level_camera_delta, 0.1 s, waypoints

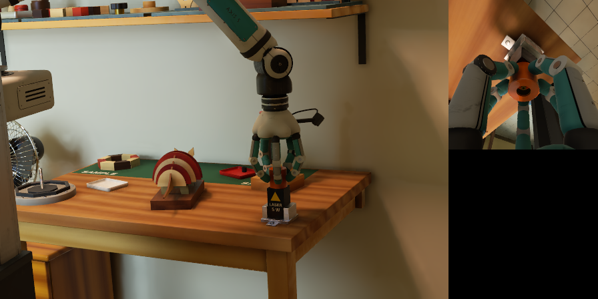R 98 406 1629, 0 100 0, -67 0 -74, 34, tips 0 -24 146, 23 -8 146, 15 20 147, -15 21 147, -24 -8 146. Base. Camera 510, -1 20 98, 100 6 0

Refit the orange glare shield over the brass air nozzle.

R500500500500498500492t500501499i498500499m498499499r501499499l501501499 B500500500
